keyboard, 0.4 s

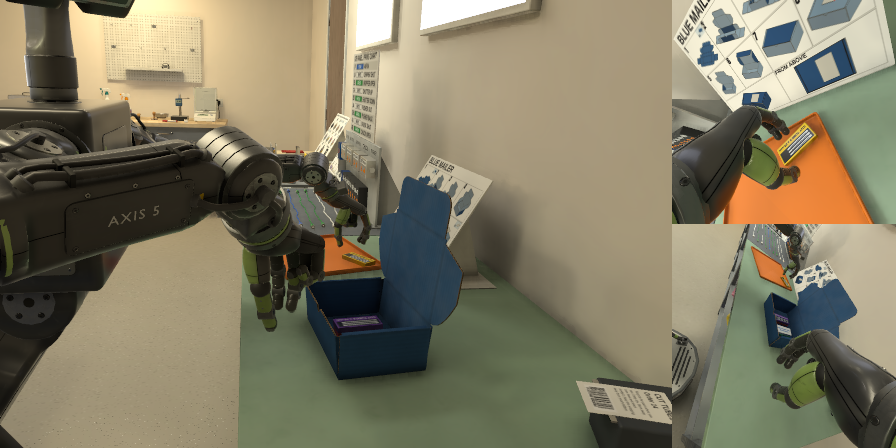R -59 265 581, 7 99 9, 25 -11 96, 30, tips 15 24 124, 23 69 125, 6 70 126, -10 40 66, -21 39 60. L 56 404 1335, 0 100 4, -86 3 -51, 50, tips 15 -14 124, 24 -79 125, 6 -79 125, -10 -40 66, -21 -39 59. Base. Camera 473, 1 26 97, 100 -4 0

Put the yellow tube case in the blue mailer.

L> d8 f7 w25 q9
